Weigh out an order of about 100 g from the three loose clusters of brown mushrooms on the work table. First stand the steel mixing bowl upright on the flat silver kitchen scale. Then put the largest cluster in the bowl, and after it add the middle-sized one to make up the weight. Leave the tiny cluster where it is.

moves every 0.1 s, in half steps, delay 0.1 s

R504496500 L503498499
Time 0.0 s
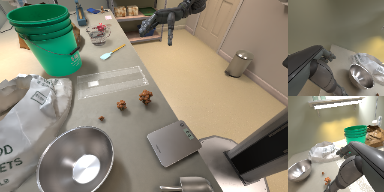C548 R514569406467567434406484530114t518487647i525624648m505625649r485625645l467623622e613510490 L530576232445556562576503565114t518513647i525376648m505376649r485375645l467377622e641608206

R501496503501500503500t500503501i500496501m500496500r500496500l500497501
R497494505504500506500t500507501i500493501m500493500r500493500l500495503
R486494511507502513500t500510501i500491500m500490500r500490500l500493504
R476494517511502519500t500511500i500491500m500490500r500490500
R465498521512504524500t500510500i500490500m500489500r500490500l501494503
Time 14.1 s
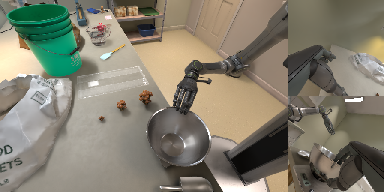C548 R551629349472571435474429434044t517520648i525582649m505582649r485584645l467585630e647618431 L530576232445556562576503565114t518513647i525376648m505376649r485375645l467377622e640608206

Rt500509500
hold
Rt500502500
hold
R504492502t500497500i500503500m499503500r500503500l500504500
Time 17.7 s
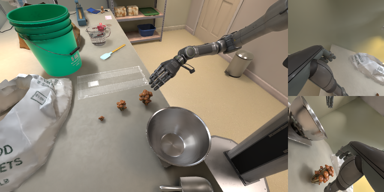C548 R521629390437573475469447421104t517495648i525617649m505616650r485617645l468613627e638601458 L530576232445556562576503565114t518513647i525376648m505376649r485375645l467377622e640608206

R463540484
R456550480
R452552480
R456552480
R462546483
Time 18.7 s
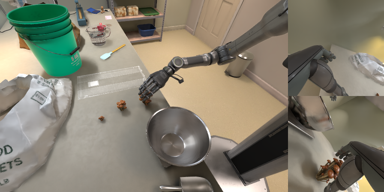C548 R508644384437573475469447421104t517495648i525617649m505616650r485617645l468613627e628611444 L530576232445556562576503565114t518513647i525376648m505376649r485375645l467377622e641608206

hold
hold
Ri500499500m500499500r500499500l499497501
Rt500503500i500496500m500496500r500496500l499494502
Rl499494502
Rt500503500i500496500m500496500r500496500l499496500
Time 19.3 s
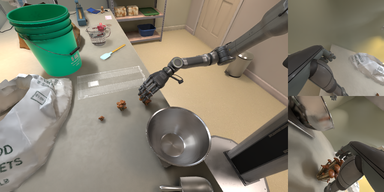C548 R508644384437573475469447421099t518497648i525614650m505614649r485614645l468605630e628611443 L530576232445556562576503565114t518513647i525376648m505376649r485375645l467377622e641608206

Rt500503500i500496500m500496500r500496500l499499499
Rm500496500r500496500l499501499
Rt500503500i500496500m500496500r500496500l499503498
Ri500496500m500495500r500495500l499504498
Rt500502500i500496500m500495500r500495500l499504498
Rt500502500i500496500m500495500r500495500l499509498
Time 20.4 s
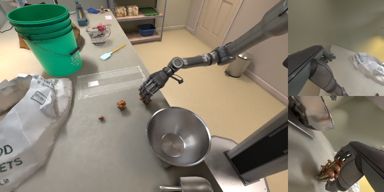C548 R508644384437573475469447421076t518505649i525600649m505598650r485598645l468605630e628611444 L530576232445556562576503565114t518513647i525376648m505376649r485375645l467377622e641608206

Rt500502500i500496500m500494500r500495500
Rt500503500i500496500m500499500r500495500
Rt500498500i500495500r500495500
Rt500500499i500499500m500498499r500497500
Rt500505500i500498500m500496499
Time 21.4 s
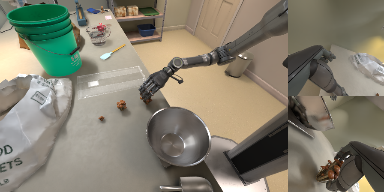C548 R508644384437573475469447421067t518508648i525593649m505592649r485588645l468605630e628611444 L530576232445556562576503565114t518513647i525376648m505376649r485375645l467377622e641608206

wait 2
R501484503
R499468506
R496436513
R493410519t500511500i500494500m500495500r500498500
R493380519
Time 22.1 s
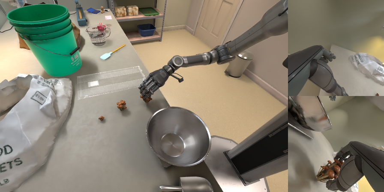C548 R507639386437573475469447421065t518509648i525592649m505591649r485587645l468605630e626608448 L530576232445556562576503565114t518513647i525376648m505376649r485375645l467377622e641608206

R494364513500496500500
R500356496501492498500
R508358475501486498500
R522376444504480497500
R534398414504474496500
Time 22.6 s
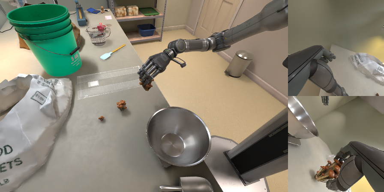C548 R507613386439574473472448420063t518510648i525592649m505590650r486585645l468605630e617594462 L530576232445556562576503565114t518513647i525376648m505376649r485375645l467377622e641608206

R542422389505470494500
R547442376504466493500
R550456369504464491500
R551466367504464491500
R553476363504464491500
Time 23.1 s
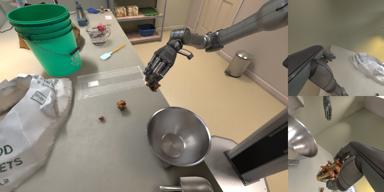C548 R515600363449578464487452413063t518510648i525591649m505590650r486585645l468605630e605600450 L530576232445556562576503565114t518513647i525376648m505376649r485375645l467377622e640608206

R554484361504462491500
R554492361504462491500
R554500361504462491500
R550518369504464491500
R547538380504468493500
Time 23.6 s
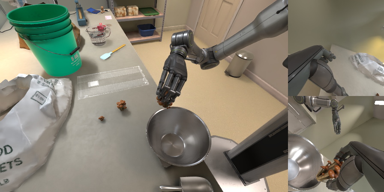C548 R526598336463582456506455411063t518510648i525591649m505590650r486585645l468605630e595613419 L530576232445556562575503566114t518513647i525376648m505376649r485375645l467377622e640608206

R537556409503474495500
R526564439502482496500
R515558470
R508546488
R504526497
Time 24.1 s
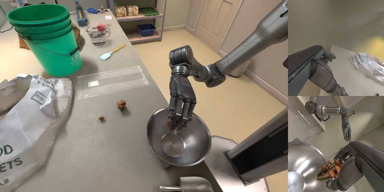C548 R532609321473584453518456412063t518510648i525591649m505590650r486585645l468605630e600620401 L530576231445556562576503565114t518513647i525376648m505376649r485375645l467377622e641608206

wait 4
R502498501
hold
R501498503
hold
hold
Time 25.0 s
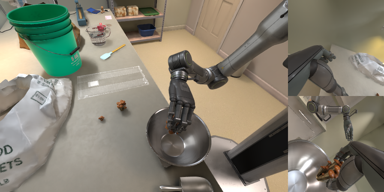C548 R532612320473584453518456412063t518510648i525591649m505590650r486585645l468605630e601620400 L530576232445556562576503565114t518513647i525376648m505376649r485375645l467377622e641608206

Rt499510499
hold
hold
hold
R500508500498500504500m501495499
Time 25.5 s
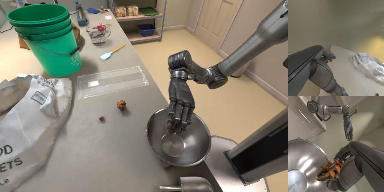C548 R532612321473584453518456412062t517510648i525591649m505590650r486585645l468605630e601620401 L530576232445556562576503565114t518513647i525376648m505376649r485375645l467377622e641608206

R500520496497500510500
R498546490495500520500
R496570485493500528500
R493590479492500529500
R491600478493500523500
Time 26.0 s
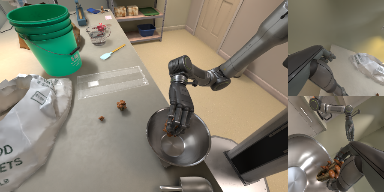C548 R530619319465579450523456413062t517510648i525591649m505590650r486585645l468605630e610623397 L530576232445556562576503565114t518513647i525376648m505376649r485375645l467377622e641608206

R491590478495500515500
R491574482
R493552487
R496536491
Rt501510500
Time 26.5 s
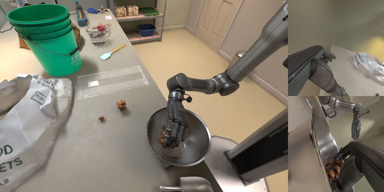C548 R528635314458574448527455415062t517510648i525591649m505590650r486585645l468605630e615625392 L530576232445556562576502565114t518513647i525376648m505376649r485375645l467377622e641608206

R500508500
hold
hold
hold
Rt500507500i500496500m500497499
Rt500502500i500499500m500499500l500501500
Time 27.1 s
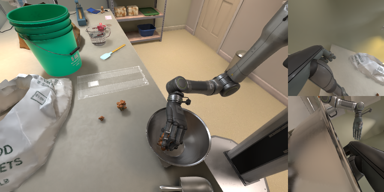C548 R528637314458574448526455415062t518510648i525591649m505590650r486585645l468605630e616625392 L530576232445556562576503565114t518513647i525376648m505376649r485375645l467377622e641608206

Rt500499500i500501500m500501500
Rr500501500
Ri500501500m500501500r500502500l500501500
Rt500499500i500501500m500501500l500501500
Rt500497500i500503500m500503500r500504500l500503499
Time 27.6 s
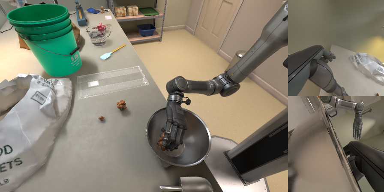C548 R528637314458574448526455415067t518508648i525593649m505592650r485587645l468607630e616625392 L530576232445556562576503565114t518513647i525376648m505376649r485375645l467377622e641608206

Rt500494500i500508500m500508500r500508500l500506498
Rt500492500i500512500m500514500r500514500l499509496
Rt500491500i500513500m500515500r500517500l499510496
Rt500492500i500511500m500512500r500517500
Rt500496500
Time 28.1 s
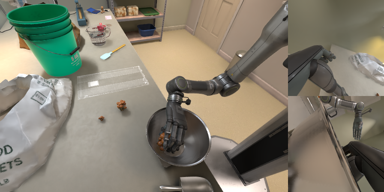C548 R528637314458574448526455415095t518496648i525609650m505609650r485607645l467616626e616625392 L530576232445556562576503565114t518513647i525376648m505376649r485375645l467377622e641608206

Rt500499500
Rt500502500l500501499
Rt500503500
Rt500503500l500501500
Rt500503500l499502499
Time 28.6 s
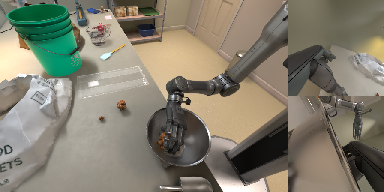C548 R528637314458574448526455415096t518498648i525612650m505612650r485612645l468615626e616625392 L530576232445556562576503565114t518513647i525376648m505376649r485375645l467377622e641608206

Rl499501500
Rl500499501
Rl500498501
R502496501t500497500i500503500m500503500r500504500l500501500
R497486501t500496500l500501500
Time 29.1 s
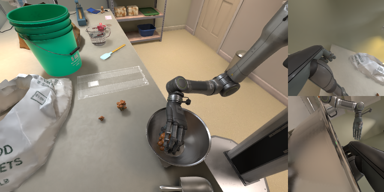C548 R528637314458574448526455415096t518499648i525613650m505612650r485613645l467616626e616625392 L530576232445556562576503565114t518513647i525376648m505376649r485375645l467377622e641608206

R493468501
R485438499
R478408500500502500500
R473382504497506496500
R471366512494510490500
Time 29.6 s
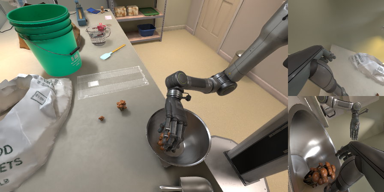C548 R524625314458575448525455414101t518496648i525615650m505614650r485616645l467616626e609623393 L530576232445556562576503565114t518513647i525376648m505376649r485375645l467377622e641608206

R471360526490516484500
R472364538486522479500
R469382552481528475500
R466408563479530471500
R458442575478532469500
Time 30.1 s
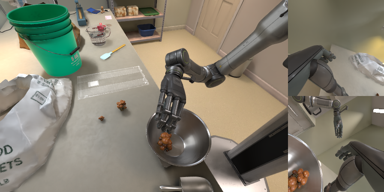C548 R518600321461576448506445416101t518496648i525615650m505614650r485616645l467616626e596617406 L530576232445556562576502565114t518513647i525376648m505376649r485375645l467377622e641608206

R452474583478532469500
R447508592478534469500
R444534597478534469500
R443554601478534469500
R442564603479534470500
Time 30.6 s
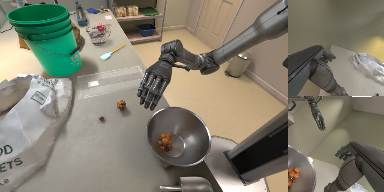C548 R508601338466576444475436428101t518496648i525615650m505615650r485616645l467616626e596612425 L530576232445556562576503565114t518513647i525376648m505376649r485375645l467377622e641608206

R439570604479534470500
R441572605479534470500
R439572604480534468500
R441572605480534468500
R441572605480536468500
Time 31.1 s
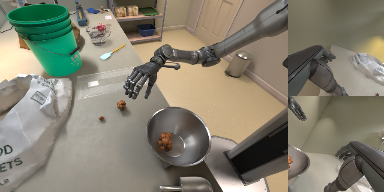C548 R496614359470574440446435446101t518496648i525615650m505615650r485616645l467616626e601608436 L530576232445556562576503565114t518513647i525376648m505376649r485375645l467377622e641608206

R441572605481536470500
R443572601481534470500
R444568597483532471500
R452560586484528474500
R460548571487524478500
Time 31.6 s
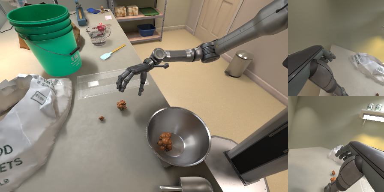C548 R485628378472572437424443469101t518496648i525615650m505615650r485616645l467616626e600605441 L530576232445556562576503565114t518513647i525376648m505376649r485375645l467377622e641608206

R472536551490518484500
R481522533494512490500
R491512518
hold
hold
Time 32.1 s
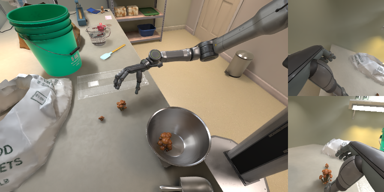C548 R480633385472571435418448478101t518496648i525615650m505615650r485616645l467616626e598604441 L530576232445556562576503565114t518513647i525376648m505376649r485375645l467377622e641608206

hold
R503500499i500501500m500501500r500501500l500503499
R501504494t500503500i500498500m500497500r500497500l499500500
R498512486t500504500i500496500l500497501
R491526473t500504500m500496500r500496500l500495502
R486540462t500504500i500497500m500496500r500496500l500495502
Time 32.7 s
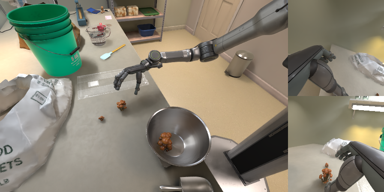C548 R480635384472571436417448478094t518500648i525611650m505612650r485613645l468611628e598605439 L530576232445556562576503565114t518513647i525376648m505376649r485375645l467377622e641608206

R481548453t500504500i500497500m500496500r500496500l500495502
R479552449t500504500i500497500m500496500r500496500l499494501
R481550453t500503500i500497500m500496500r500496500
R484544456t499503500i500497500m500495500r500496500l500497500
R488532467t499504500i500497500m500495500r500496500l500496500
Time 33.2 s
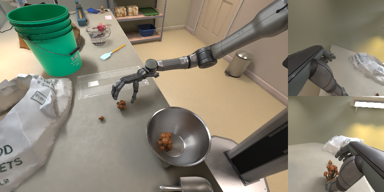C548 R475645375472571435418448478083t518505648i525607650m505605650r485606645l467602630e593608428 L530576232445556562576503565114t518513647i525376648m505376649r485375645l467377622e641608206

R492522476i500497500m500495500r500496500l500496500
Rt500503500i500497500m499495500r500496500l500496500
R501506494t500503500i500497500m499495500r500495500l500497500
Rt500503500i500497500m500494500r500495500l500496500
Rt500504500i500496500m500494500r500495500
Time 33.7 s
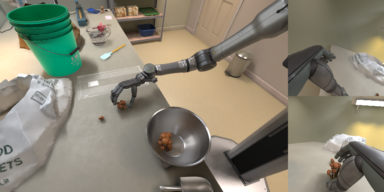C548 R474648372472571436418448478072t518510648i525602650m505597650r486599645l467596630e591609425 L530576232445556562576503565114t518513647i525376648m505376649r485375645l467377622e641608206

Rt500504500i500496500m500494499r500495500l500497500
Rt500504500i500496500m500494499r500495500l500497500
Rt500504500i500496500m500494500r500495500l500496500
Rt500504500i500496500m500495500r500495500
Rt500504500i500495500m500501500r500495500l500496500
